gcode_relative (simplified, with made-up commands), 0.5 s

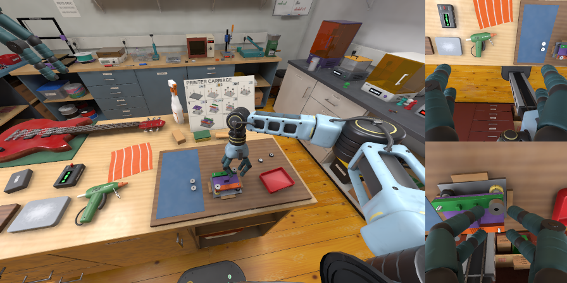R 432 -160 959, -28 2 -96, -8 -100 0, 29, tips 19 -22 131, 19 23 131, -19 22 131, -19 -22 131. L 476 304 1351, 0 0 -100, 0 -100 0, 112, tips 19 66 131, 19 -66 131, -19 -66 131, -19 66 131. Base. Head -10 45. Camera 134 -14 1449, 69 -12 -71, -17 -98 0

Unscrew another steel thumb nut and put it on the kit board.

T1 G91 G1 X11.3 Y10.5 Z-0.2 A0.0 B0.2 C-59.9 S28.7
T2 G91 G1 X-0.2 Y-0.4 Z0.2
